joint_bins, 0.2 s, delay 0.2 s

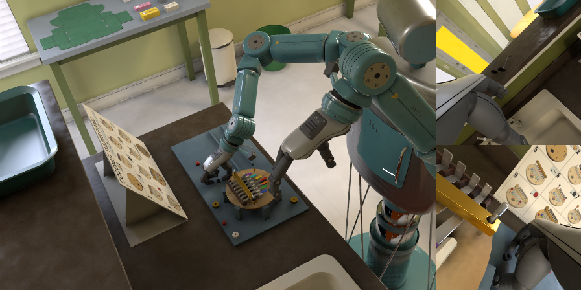R joints 92 51 -112 101 41 -54 83, 547 -280 6, 1 0 -100, 99 -17 1, 13, tips 17 27 106, 17 67 108, 7 43 74. L joints 126 20 -56 46 63 -108 20, 564 240 525, 0 0 -100, -100 0 0, 96, tips 15 12 123, 21 -106 124, 4 -106 125. Torso joints 355. Base. Camera 876 701 1137, -25 -69 -68, -89 44 -13

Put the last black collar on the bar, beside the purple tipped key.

128 128 128 128 128 128 128 11 128 128 128 128 125 128 128 128 128 128 128 128 128 128 128 128 255 128 128 128 128 128 128 128 128 128 128 128 128 128
